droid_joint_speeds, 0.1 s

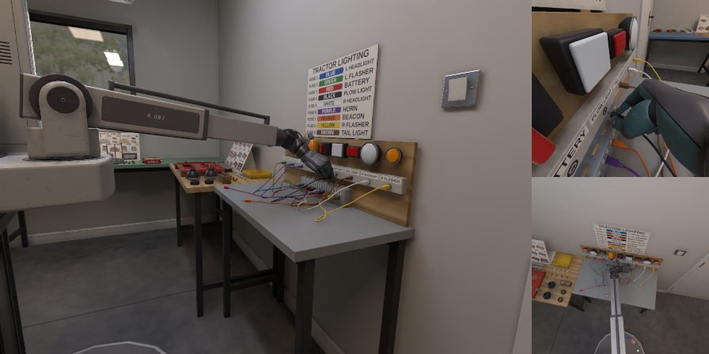R joints -6 83 281 -51 -66 133, 921 -59 901, 62 -10 -78, -16 -99 0, 0, tips 18 41 121, 16 63 122, 7 32 69, -8 29 64, -17 31 56. Torso joints 633. Base. Camera 88 -805 1074, 56 81 -17, 83 -56 2

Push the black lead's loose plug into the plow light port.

[0.02, 0.00, 0.026, 0.00, 0.01, -0.02, 1.00, 0.000, 0.000, 0.000, 0.000, 0.000, 0.000, 0.000, 0.000, 0.000, 0.000, 0.000, 0.000, 0.000, 0.000, 0.000, 0.000, 0.000, 0.000, 0.00]
